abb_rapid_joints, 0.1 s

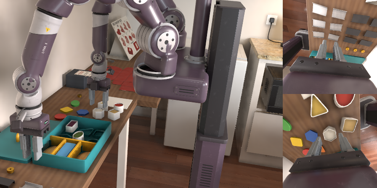R joints -6 38 51 90 -1 1 -72, 356 -158 68, 0 0 -100, -98 18 0, 56. L joints 38 34 39 86 -1 21 -128, 360 424 147, -1 0 -100, 100 -1 -1, 24. Torso joints 824. Base. Camera -76 1163 669, 16 -92 -37, -98 -20 6
T_ROB_R: MoveAbsJ [-5.9,37.8,50.9,90.2,-1.4,1.3,-72.1], vmax, fine, tool0;
T_ROB_R: g_MoveTo 56.3;
T_ROB_L: MoveAbsJ [37.9,34.0,39.2,85.7,-1.0,21.3,-127.6], vmax, fine, tool0;
T_ROB_L: g_MoveTo 23.9;
Set_torso [824.0];
Set_base [0.0,0.0,0.0];

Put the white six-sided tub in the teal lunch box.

T_ROB_R: MoveAbsJ [-5.8,40.9,51.7,87.1,-2.1,0.3,-71.6], vmax, fine, tool0;
Set_base [0.0,0.1,0.0];
